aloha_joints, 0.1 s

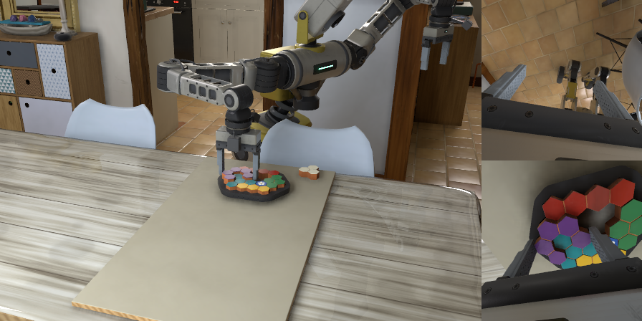R joints 78 114 -77 118 -85 90 -115, 238 -498 54, 0 -1 -100, 86 51 -1, 85. L joints -15 132 38 108 134 -92 39, 352 265 249, 0 0 -100, 0 -100 0, 110. Torso joints 234. Base. Camera 1188 -1325 645, -69 60 -40, 66 75 -1
[-0.261, 2.308, 0.671, 1.889, 2.336, -1.598, 0.676, 1.00, 1.356, 1.990, -1.339, 2.068, -1.484, 1.563, -2.013, 0.78, 0.234, 0.000, 0.000, 0.000]

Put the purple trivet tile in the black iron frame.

[-0.261, 2.307, 0.671, 1.890, 2.335, -1.598, 0.676, 1.00, 1.348, 1.990, -1.355, 2.070, -1.493, 1.541, -2.013, 0.68, 0.234, 0.000, 0.000, 0.000]
